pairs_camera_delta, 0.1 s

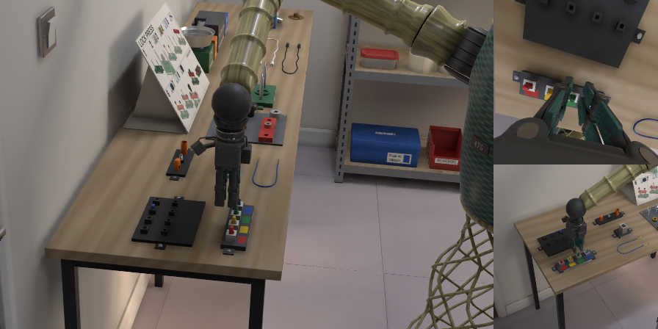R -45 73 1885, -5 90 44, 11 -43 90, 20. Base. Camera 962, 5 -90 -44

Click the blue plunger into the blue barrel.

position x=-21 y=-7 z=-1 | base forward=+0 left=+0 turn_left=+0.0
